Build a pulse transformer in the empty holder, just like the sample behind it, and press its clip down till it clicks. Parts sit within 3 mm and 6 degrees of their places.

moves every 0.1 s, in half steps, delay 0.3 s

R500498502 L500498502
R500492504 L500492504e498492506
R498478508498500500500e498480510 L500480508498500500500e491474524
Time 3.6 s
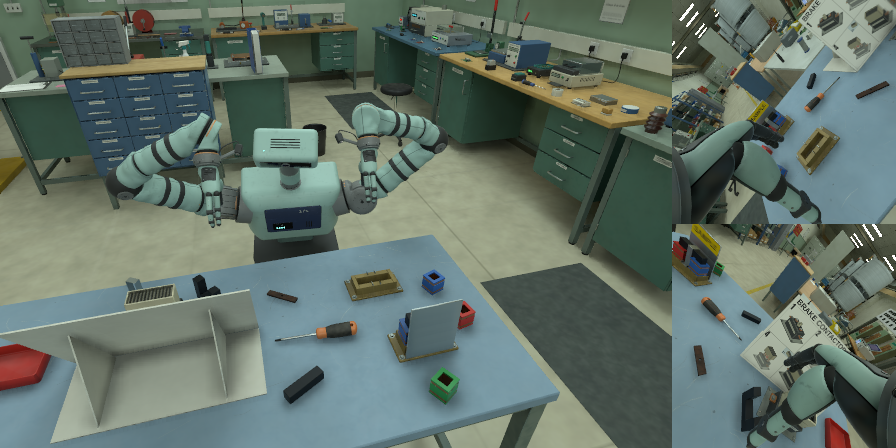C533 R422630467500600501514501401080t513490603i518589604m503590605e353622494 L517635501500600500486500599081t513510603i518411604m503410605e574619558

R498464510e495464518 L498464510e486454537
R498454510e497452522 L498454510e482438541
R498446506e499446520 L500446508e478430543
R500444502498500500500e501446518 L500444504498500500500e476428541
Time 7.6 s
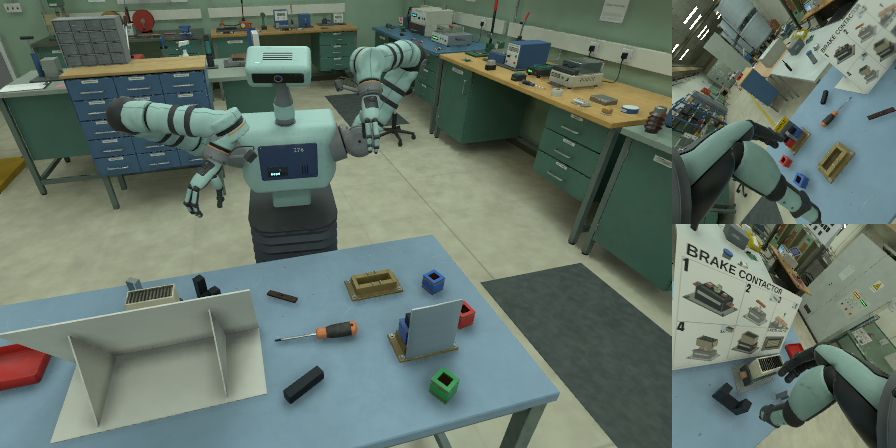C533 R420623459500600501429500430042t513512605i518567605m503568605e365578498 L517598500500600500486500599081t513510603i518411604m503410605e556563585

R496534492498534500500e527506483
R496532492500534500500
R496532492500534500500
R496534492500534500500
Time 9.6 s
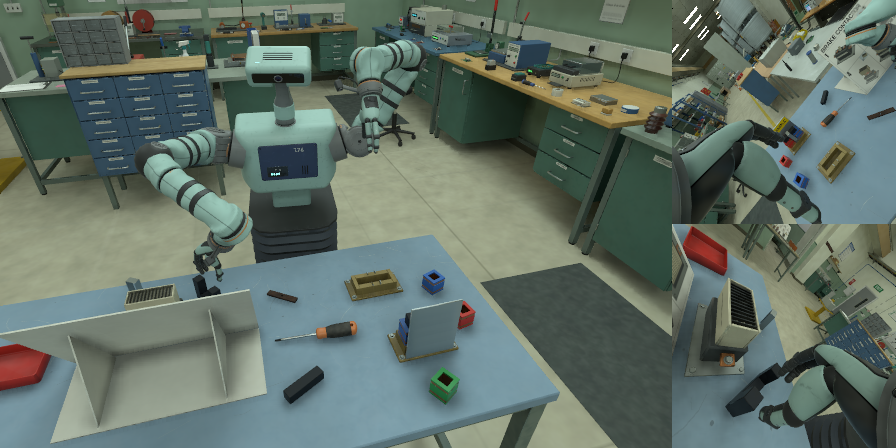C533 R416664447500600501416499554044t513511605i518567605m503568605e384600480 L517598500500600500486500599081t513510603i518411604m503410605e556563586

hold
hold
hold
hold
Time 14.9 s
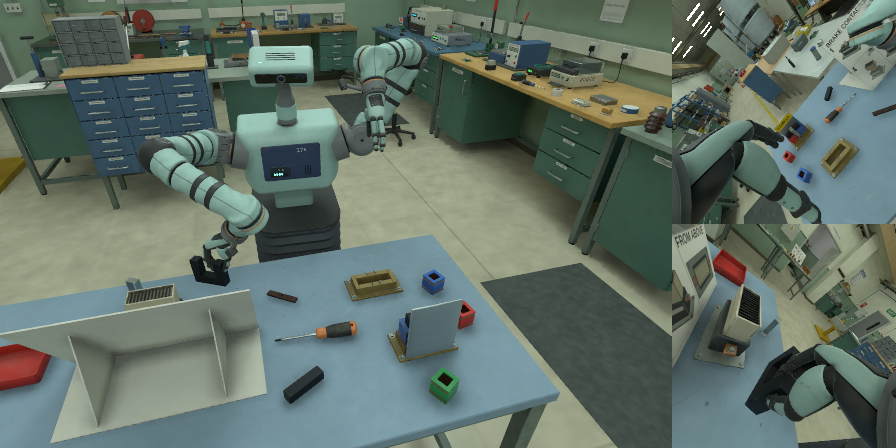C533 R422661450497600502407496537018t513525604i519555605m504556606e394596479 L521598502501600500483500599081t513510603i518411604m503410605e562563590

L493494507 B507558558
Rt504524491 B506554554
B506547547
B505537537
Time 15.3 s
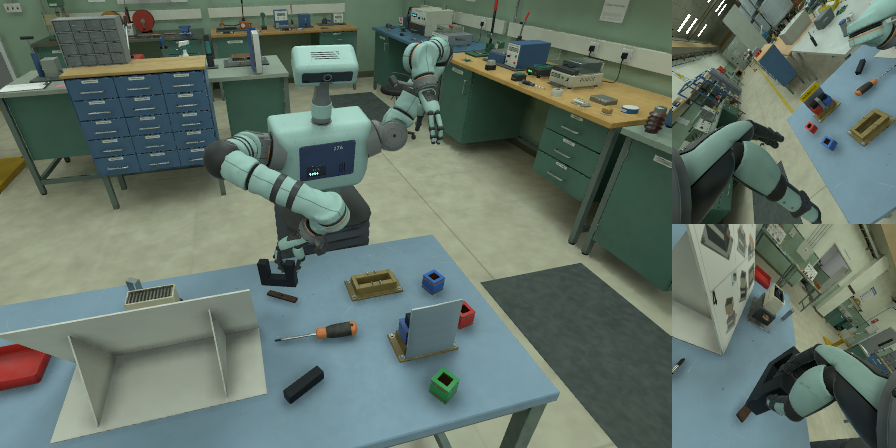C533 R473660447495600501402495521018t513525604i519555605m504556606e434596471 L563599516500600500467500594081t513510603i518411604m503410605e583563608

B504525525
R488498497502500501500 B502512511
hold
hold
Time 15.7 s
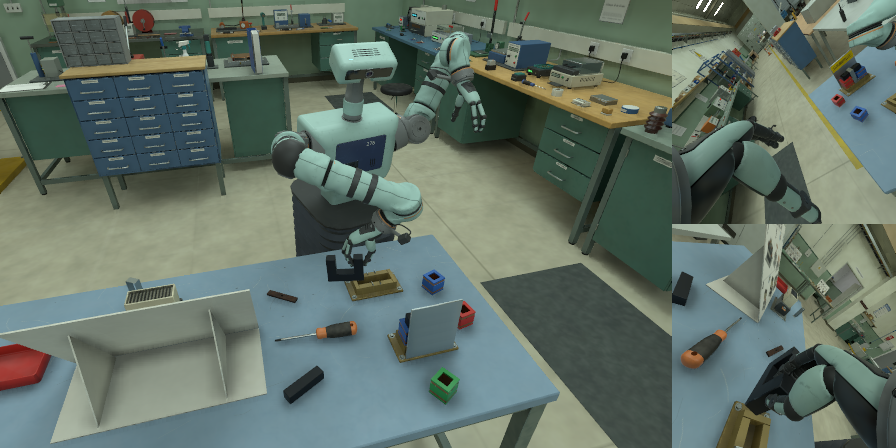C533 R513660453495600500400495506018t514525604i519555605m504556605e471596471 L592599535500600500453500588081t513510603i518411604m503410605e598563627

hold
hold
hold
hold
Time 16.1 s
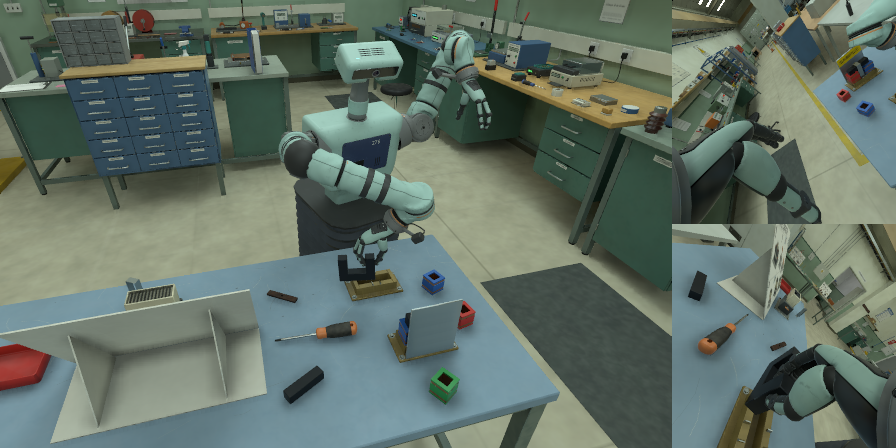C533 R517661454495600501400495504018t514525604i519555605m504556605e476596471 L594598536501600500451500587081t513510603i518411604m503410605e599563630

hold
hold
hold
R509494515499492502500
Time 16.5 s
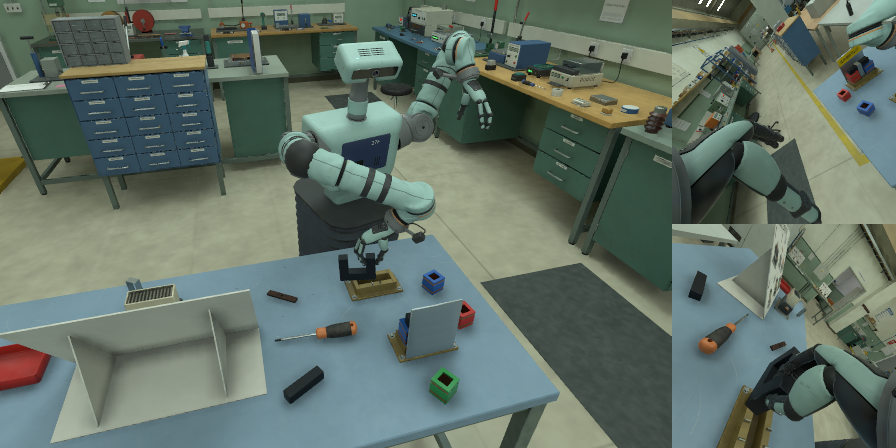C533 R518661454495600501400495504018t514525604i519555605m504556605e477596471 L595598537500600500451500587081t513510603i518411604m503410605e600563630

R523492527498484504500
R533492540499476506500
R538494547499472506500
R538508547498472506500
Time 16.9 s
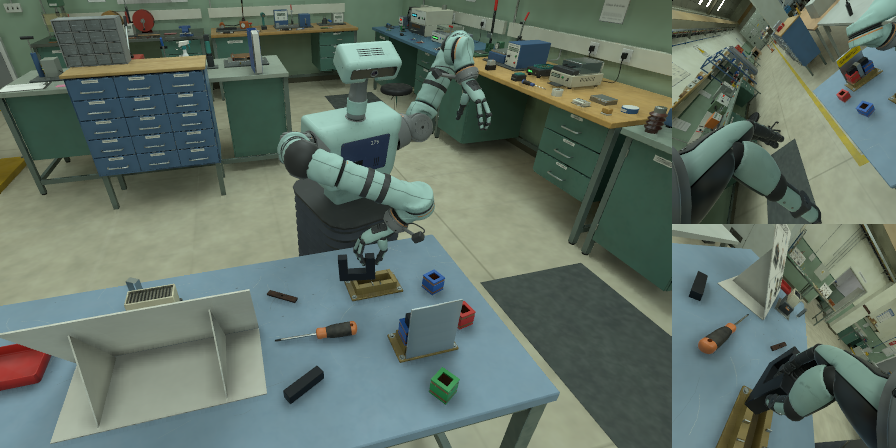C533 R518661454495600501400495504018t514525604i519555605m504556605e477596471 L594598536500600500452500587081t513510603i518411604m503410605e600563630

R534522543498474506500
R519532528500482504500
R506532511
R498518504
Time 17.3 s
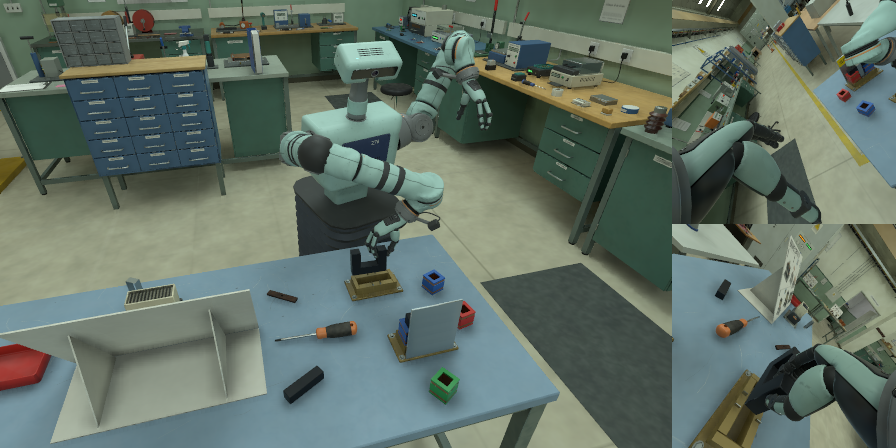C533 R527662464491600498402491482018t514525604i519555605m504556605e486595474 L595598537500600500451500587081t513510603i518411604m503410605e600563630

hold
hold
hold
R499494502
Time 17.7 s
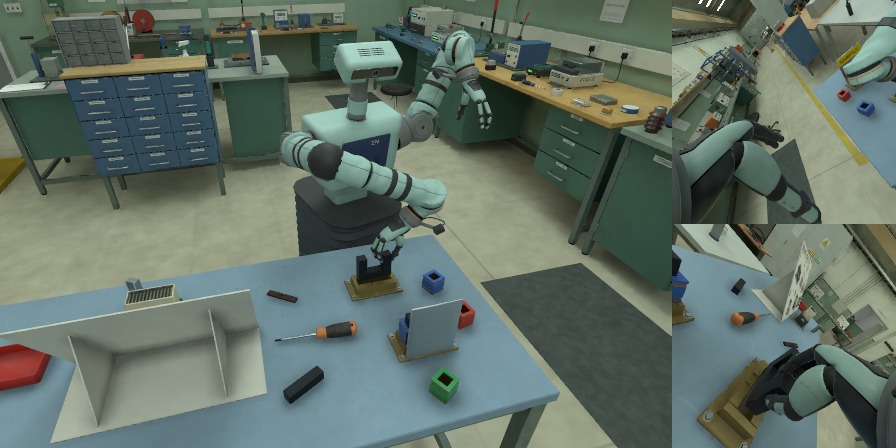C533 R530669467489599497404489474018t514525604i519555605m504556605e490599474 L595598537500600500452500587081t513510603i518411604m503410605e600563630

R499498502
R499504502502502501500
R501506503503504503500
R501506503503504503500
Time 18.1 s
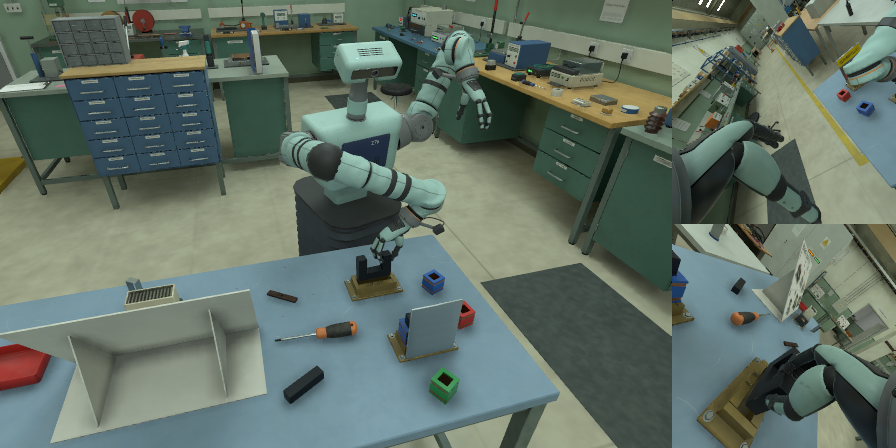C533 R530669467490599497404489474018t514525604i519555605m504556605e490599473 L594598537500600500452500587081t513510603i518411604m503410605e600563630

R499504502
R497504501
R497504501
R497504501
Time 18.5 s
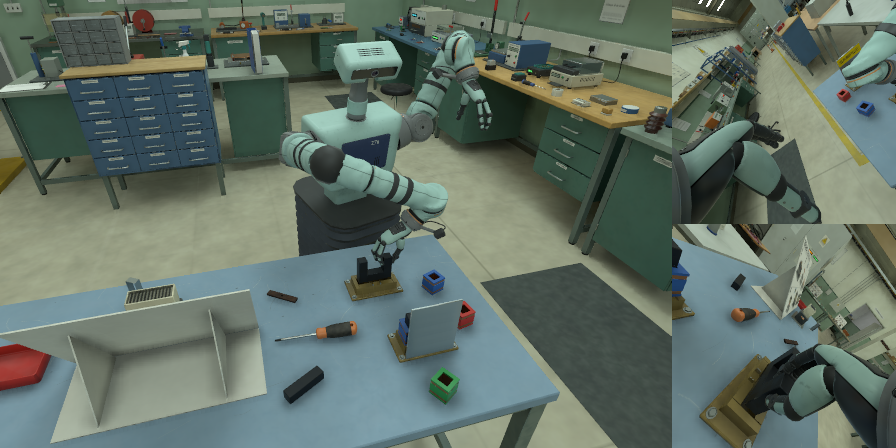C533 R530671467488599499404489476018t514525604i519555605m504556605e491601473 L595598537500600500451500587081t513510603i518411604m503410605e600563630

R497506501
R498506504
R498504504
R499504502
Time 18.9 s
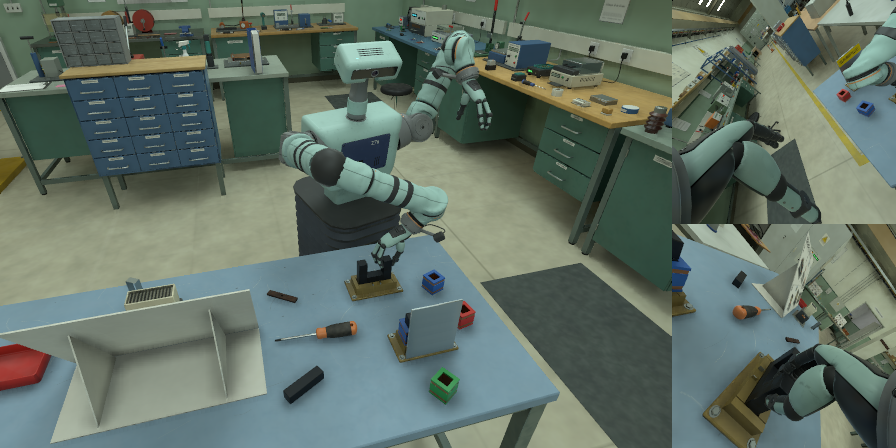C533 R530673467488599500404489476018t514525604i519555605m504556605e492603473 L595598537500600500452500587081t513510603i518411604m503410605e600563630

R497506501
R497506501e499514497
R497504501
R497502501t504524491i497480492m500489495
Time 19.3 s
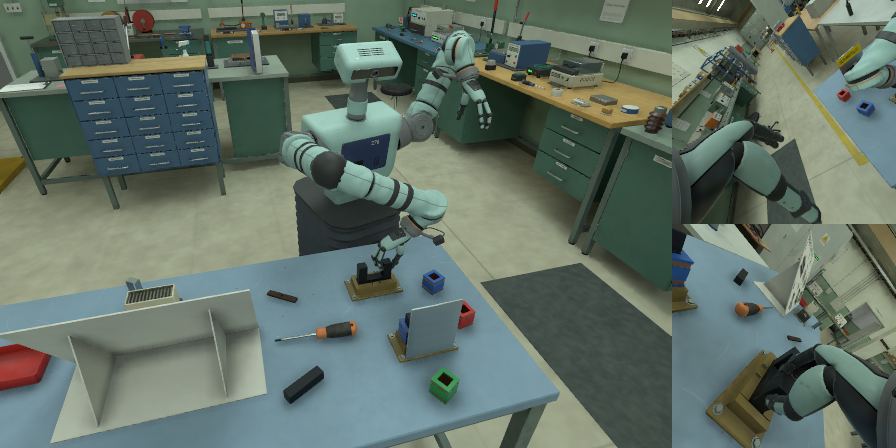C533 R530676467488599500404489476018t514525604i519555605m504556605e492605473 L595598537500600500451500587081t513510603i518411604m503410605e600563630

R498500504
hold
Rt504523491i500481492
hold
